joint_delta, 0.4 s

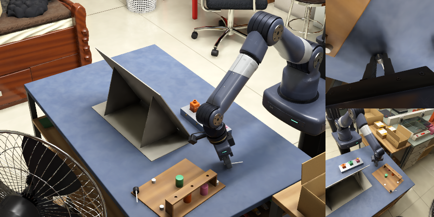R joints -7 59 65 11 73 29, 547 104 18, -30 14 -94, -44 -90 1, 19. Torso joints 432. Base. Camera 1508 997 1150, -50 -65 -57, -79 61 -1

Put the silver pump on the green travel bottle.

R507450526508501475481 B500500500
